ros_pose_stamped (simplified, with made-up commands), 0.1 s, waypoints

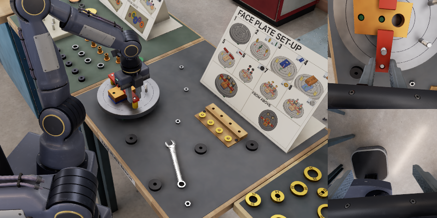R 398 -199 310, 0 0 -100, 0 -100 0, 110. L 179 447 103, 1 0 -100, 56 83 0, 24. Base. Camera 650 -456 1046, -26 66 -70, 93 36 -1
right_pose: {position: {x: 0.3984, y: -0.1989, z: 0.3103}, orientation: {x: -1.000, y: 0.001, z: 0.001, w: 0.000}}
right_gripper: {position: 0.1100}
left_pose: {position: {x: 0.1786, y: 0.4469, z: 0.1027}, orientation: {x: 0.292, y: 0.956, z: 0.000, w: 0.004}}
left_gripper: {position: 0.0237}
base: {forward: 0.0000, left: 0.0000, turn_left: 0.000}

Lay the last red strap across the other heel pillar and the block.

right_pose: {position: {x: 0.3982, y: -0.1982, z: 0.3103}, orientation: {x: -1.000, y: 0.001, z: 0.000, w: 0.000}}
left_pose: {position: {x: 0.1781, y: 0.4475, z: 0.1000}, orientation: {x: 0.288, y: 0.958, z: 0.001, w: 0.001}}
left_gripper: {position: 0.0000}
base: {forward: 0.0000, left: 0.0001, turn_left: 0.000}
